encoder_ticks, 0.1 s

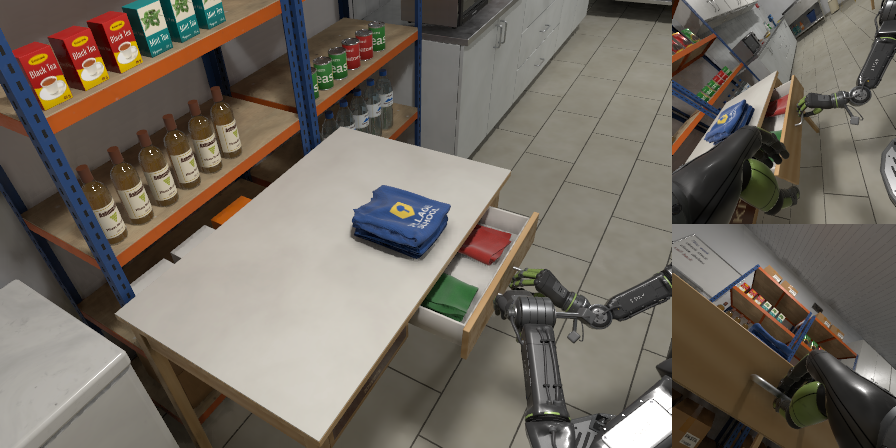R joints 0 28 -51 89 -104 -58 126, 460 -148 733, 91 -1 -41, 41 1 91, 0, tips 15 37 124, 20 51 125, 3 53 124, -13 54 122, -28 50 109. L joints 55 63 -57 132 77 -59 2, 370 133 913, 5 -7 -100, -47 88 -9, 40, tips 14 -20 125, 21 -75 125, 4 -74 125, -13 -75 122, -28 -77 110. Torso joints 375. Base. Camera 206 924 1872, 49 -59 -64, -82 -57 -10
2050,2362,1471,3061,864,1392,3479,0,15,37,124,20,51,125,3,53,124,-13,54,122,-28,50,109,2670,2762,1397,3545,2927,1380,2067,40,14,-20,125,21,-75,125,4,-74,125,-13,-75,122,-28,-77,110,375,0,0,2048

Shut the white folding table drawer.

2087,2349,1475,3024,875,1412,3497,0,19,69,108,19,33,116,5,45,121,-12,48,120,-27,48,109,2671,2761,1397,3544,2927,1380,2067,40,15,-20,125,21,-74,126,4,-75,125,-13,-74,121,-28,-76,109,375,0,0,2048
